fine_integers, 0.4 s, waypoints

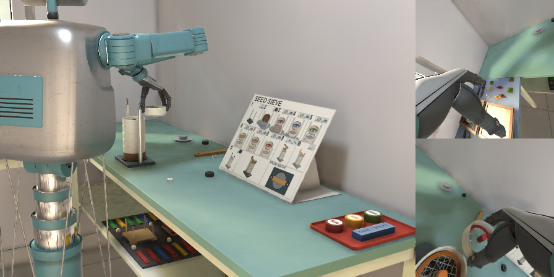R 442 -187 976, 1 0 -100, 70 -71 0, 83, tips 15 0 125, 24 99 126, 6 97 126. L 410 399 1100, 0 0 -100, -100 0 0, 96, tips 15 12 123, 24 -106 124, 7 -106 125. Base. Camera -1346 -927 1273, 94 27 -21, 28 -96 0
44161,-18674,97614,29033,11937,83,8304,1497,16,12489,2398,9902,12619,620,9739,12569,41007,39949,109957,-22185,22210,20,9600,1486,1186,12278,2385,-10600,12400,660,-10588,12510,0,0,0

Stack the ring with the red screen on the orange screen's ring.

40710,-12227,97902,29093,11894,-2,6830,1516,1187,12580,2367,9471,12718,628,9247,12573,41041,39967,109913,-22188,22216,10,9600,1492,1188,12277,2379,-10605,12397,666,-10599,12510,-1,-3,-1
